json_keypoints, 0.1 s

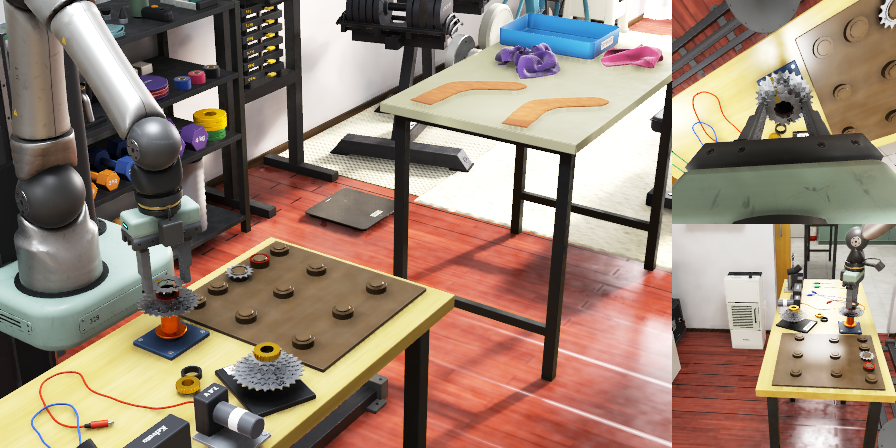R 373 -66 104, 0 0 -100, 37 93 0, 52. Camera 1442 -1097 900, -53 73 -43, 81 58 -1
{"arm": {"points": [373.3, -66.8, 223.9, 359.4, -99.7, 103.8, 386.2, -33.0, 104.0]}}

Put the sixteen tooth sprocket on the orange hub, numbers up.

{"arm": {"points": [373.3, -66.8, 221.9, 361.3, -95.1, 101.8, 384.4, -37.6, 102.0]}}
